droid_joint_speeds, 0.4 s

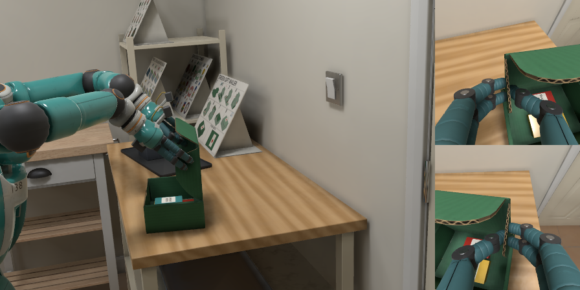R joints 95 60 -75 111 -125 66 -20, 583 -106 179, 70 15 -70, 22 -98 0, 0, tips 0 -8 144, 12 8 145, -12 5 145. L joints 88 57 -66 110 -126 72 -25, 584 109 178, 69 -14 -71, -21 -98 -1, 0, tips 0 8 144, 12 -8 145, -12 -6 145. Torso joints 479. Base. Camera 586 -1361 539, 6 97 -25, 99 -8 -6

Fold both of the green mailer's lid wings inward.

[0.01, -0.05, -0.01, -0.01, -0.04, 0.05, 0.06, 1.00, 0.000, 0.000, 0.000, 0.000, -0.007, -0.003, 0.000, 0.006, 0.005, 0.02, -0.05, 0.00, -0.02, -0.01, 0.05, 0.06, 1.00, 0.000, 0.000, 0.000, 0.000, 0.006, -0.001, 0.000, 0.000, 0.000, 0.000, 0.000, 0.000, 0.000]
